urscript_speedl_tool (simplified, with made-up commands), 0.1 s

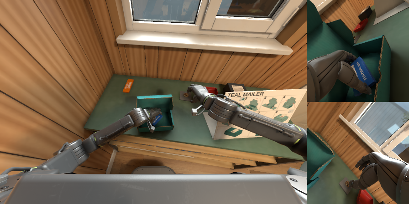R 191 427 349, -8 90 42, -16 -43 89, 39, tips 12 13 104, 18 65 105, 3 65 105, -10 66 102, -23 67 92. L 15 601 307, 7 100 7, -66 10 -75, 80, tips 13 8 104, 18 -85 105, 3 -85 105, -11 -85 102, -23 -80 90. Base. Head 0 54. Camera 655, 0 81 59, 100 0 0

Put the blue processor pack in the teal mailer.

right: speedl(in_tool([0.000, 0.000, 0.000, 0.00, 0.00, 0.00]), a=5)
right: rq_move(131)
right: set_thumb([0.000, 0.000, 0.000])
right: set_index([0.000, 0.000, 0.000])
right: set_middle([0.000, 0.000, 0.000])
right: set_ring([0.000, 0.000, 0.000])
right: set_little([0.000, 0.000, 0.000])
left: speedl(in_tool([-0.001, 0.000, 0.065, -0.14, -0.02, 0.01]), a=5)
left: rq_move(49)
left: set_thumb([0.000, 0.000, 0.000])
left: set_index([0.000, 0.000, 0.000])
left: set_middle([0.000, 0.000, 0.000])
left: set_ring([0.000, 0.000, 0.000])
left: set_little([0.000, 0.000, 0.000])
set_base([0.000, 0.000, 0.00])
set_head([0.00, 0.00])
